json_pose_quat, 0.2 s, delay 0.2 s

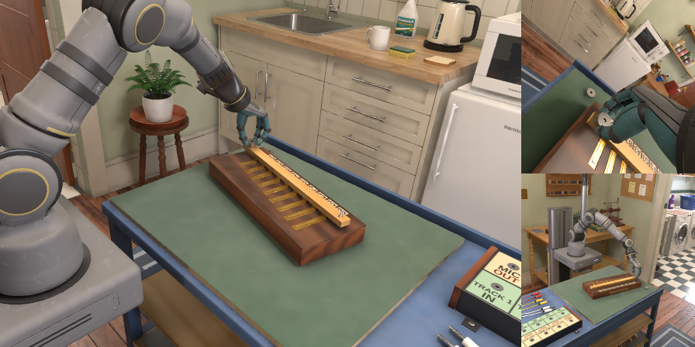R 592 98 91, -1 1 -100, 98 -19 -1, 19, tips 11 23 104, 21 54 105, 5 55 105. Base. Camera -71 -576 540, 63 60 -49, 71 -70 5
{"arm": {"position": [0.592, 0.098, 0.091], "rotation": [0.005, -0.771, -0.637, 0.002], "gripper": 0.019, "thumb": [0.011, 0.023, 0.104], "index": [0.021, 0.054, 0.105], "middle": [0.005, 0.055, 0.105]}, "base": [0.000, 0.000, 0.000]}

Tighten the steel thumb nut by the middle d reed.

{"arm": {"position": [0.593, 0.098, 0.091], "rotation": [0.000, -0.984, -0.179, 0.000], "gripper": 0.004, "thumb": [0.015, 0.037, 0.101], "index": [0.018, 0.044, 0.102], "middle": [0.005, 0.047, 0.103]}}
